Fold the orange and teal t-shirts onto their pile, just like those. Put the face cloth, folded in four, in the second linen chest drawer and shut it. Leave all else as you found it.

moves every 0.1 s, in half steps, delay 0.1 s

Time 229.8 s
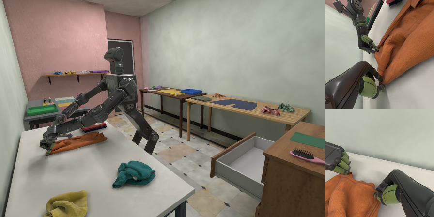C515 R285643525532585458421500439000t517538625i517552626m507543570r490540562l479540556e303577632 L303643491469594483562507422000t515464624i516443625m506456573r491459564l478461559e399573492

R502504503i509460474m500500497r500500497l500500498
Rm500500497r500500497l500500498
Rm500500497l500500498
R501500504m500500497r500501498l500501498 L504504499
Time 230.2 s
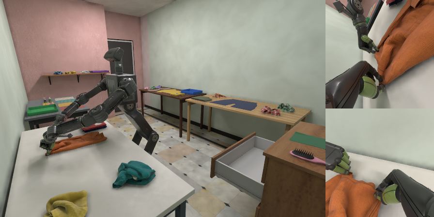C515 R285643525532585458421500439000t517538625i516553626m507543566r490540559l479540553e303577632 L303643491469594483562507422000t515464624i516443625m506456573r491459564l478461559e399573492

R498494507
R495488506m500501498 L505504496
R495484506r499501499l500501499
R495482506m500501499 L506504495
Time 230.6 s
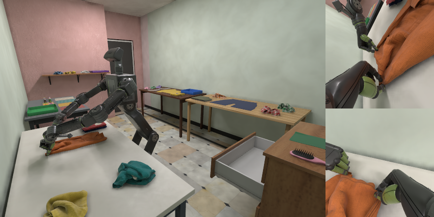C515 R284641526532585458421500439000t517538625i516553626m507544564r490541557l479541551e303577633 L303643491469594483562507422000t515464624i516442625m506456573r491459564l478461559e399573492

R495484506r500501499 L506504495
R492486506500498500500r500502499 L506504495
R490490510 L506504495
R488492511 L505506494
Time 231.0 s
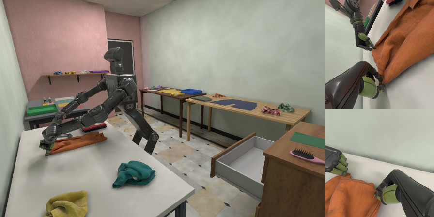C515 R282639528532585458421500439000t517538625i516553626m507545563r490543556l478542551e302575634 L303643490469594483562507422000t515464624i516441625m506456573r491459564l478461559e400573492

R491496511 L507506492
R488498511 L508504494
R487498512 L507506492
R487498512 L505506494
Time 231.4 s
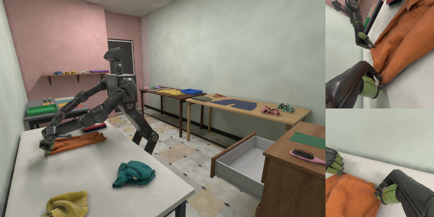C515 R279638530533585459421500439000t517538625i516553626m507545563r490543556l478542551e301573636 L303643489469594483562507422000t515464624i516441625m506456573r491459564l478461559e400573492

R485498513 L506506495
R485500516 L508506494
R485500516 L507506492
R486500515 L507506492
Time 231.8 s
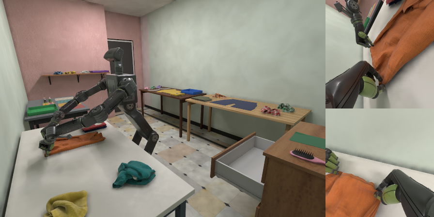C515 R275639533533585459421500439000t517538625i516553626m507545563r490543556l478542551e300572637 L303643488469593483562507422000t515464624i516441625m506456573r491459564l478461559e400574492

R486500515 L508506494
R485500516 L508506494
R486500515e494490502 L508506494
R488500514
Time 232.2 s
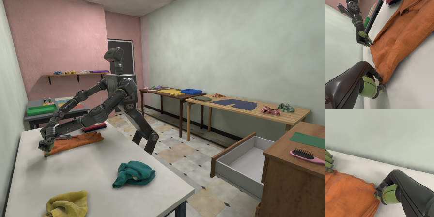C515 R272639536533585459421500439000t517538625i516553626m507545563r490543556l478542551e300571639 L304643487469593483562507422000t516464624i516441625m506456573r491459564l478461559e400574492

R486500515 L508506494i500501500
R488502514
R488502511 L508506494
R495500506 L506506495
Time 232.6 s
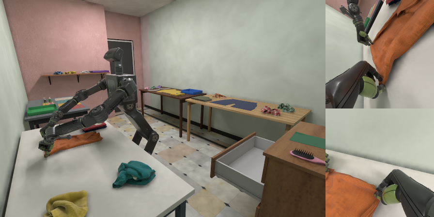C515 R269640539533585459421500439000t517538625i516553626m507545563r490543556l478542551e299570640 L304643486469593483562507422001t516464624i515440626m506456573r491459564l478461559e400574492

hold
R501498502
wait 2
R503496500 L505502496
R503494498 L506498495
R505492496501500502500 L505494496
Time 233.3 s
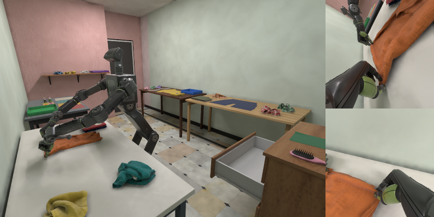C515 R268640540533585459421500439000t517538625i516553626m507545563r490543556l478542551e299570640 L304643486469594483562507422001t516464624i515439626m506456573r491459564l478461559e400574491

R506492495 L504490499
R506490495502500503500 L504484499
R510488493502500503500 L503480500
R510486490505500504500 L502480503t500504500i500498500m500500501r500500502l500500501
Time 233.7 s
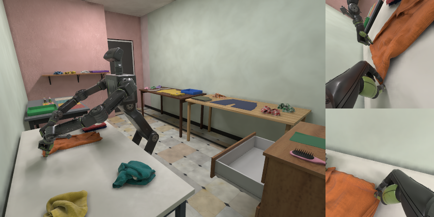C515 R268639539531586459421500439000t517538625i516553626m507545563r490543556l478542551e299569640 L305641485469594483562506422000t516464624i516441625m506456573r491459564l478461559e401573490

R511484487508500507500 L504480502
R512480486511500509500 L503478500m500500501
R514476485513502511500 L504478499502498499500
R516474481515500511500 L507476500503498498500
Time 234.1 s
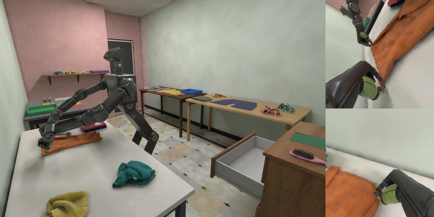C515 R270637536527589464421500439000t517538625i516553626m507545563r490543556l478542551e298568638 L305637485469594483562506422004t515467624i516440625m506456574r491459566l478461559e402571489

R517474480515500511500 L510474497505496496500
R516480478517500513500 L515472497505496496500
R518486477518500514500 L522472496505496496500e518482484
R521490475518500514500 L528470494505496496500e523480481
